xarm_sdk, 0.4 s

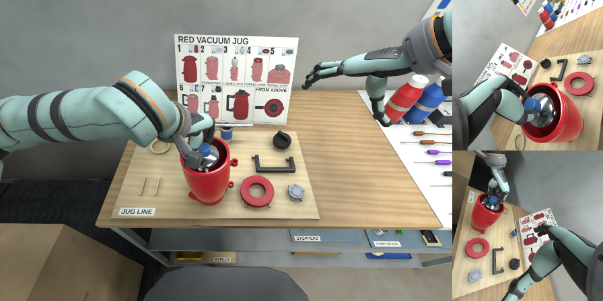R 388 -202 1183, 0 0 -100, 71 71 0, 81, tips 13 -32 89, 18 110 89, 3 111 91. L 379 48 1077, 1 0 -100, -86 51 -1, 12, tips 13 -22 104, 12 -56 105, 6 -37 53. Base. Head 0 48. Camera 108 -1 1419, 61 0 -79, 0 -100 0
right.set_servo_cartesian([388.0, -201.6, 1182.6, 180.0, 0.0, 135.0])
right.set_gripper_position(850)
right.move_thumb(12.8, -31.6, 88.8)
right.move_index(18.3, 109.8, 89.3)
right.move_middle(3.5, 110.9, 91.0)
left.set_servo_cartesian([379.2, 47.7, 1077.0, -179.4, 0.5, -120.6])
left.set_gripper_position(125)
left.move_thumb(12.7, -22.2, 104.2)
left.move_index(12.5, -55.9, 105.1)
left.move_middle(5.6, -37.4, 52.9)
base.move(0.0, 0.0, 0.0)
head.move(0.0, 48.0)

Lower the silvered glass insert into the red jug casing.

right.set_servo_cartesian([388.2, -201.7, 1182.9, 180.0, 0.0, 135.0])
right.move_thumb(12.8, -31.8, 88.6)
right.move_middle(3.5, 111.4, 90.1)
left.set_servo_cartesian([379.9, 47.6, 1051.0, -179.3, 0.5, -120.6])
left.set_gripper_position(0)
left.move_thumb(15.8, -48.5, 94.3)
left.move_index(17.3, -30.8, 95.0)
left.move_middle(5.7, -37.5, 52.8)
base.move(0.1, 0.0, 0.0)
